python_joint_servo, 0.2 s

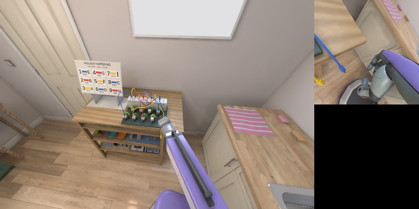R joints -36 83 8 -24 -90 95, 475 225 924, -18 14 -97, 49 -85 -21, 9, tips 18 28 104, 18 67 105, 6 36 87, -9 32 78, -18 32 70. Torso joints 700. Base. Head 18 43. Camera 35 198 1686, 70 23 -68, 31 -95 0
arm.servo_j([-0.623, 1.456, 0.008, -0.427, -1.578, 1.661])
arm.gripper.move(0.009)
arm.move_thumb(0.018, 0.028, 0.104)
arm.move_index(0.018, 0.067, 0.105)
arm.move_middle(0.006, 0.036, 0.087)
arm.move_ring(-0.009, 0.032, 0.078)
arm.move_little(-0.018, 0.032, 0.070)
torso.move(0.700)
base.move(0.000, 0.000, 0.000)
head.move(0.320, 0.744)

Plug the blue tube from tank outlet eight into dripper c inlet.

arm.servo_j([-0.630, 1.417, 0.029, -0.434, -1.553, 1.671])
arm.move_middle(0.006, 0.036, 0.086)
arm.move_little(-0.018, 0.032, 0.071)
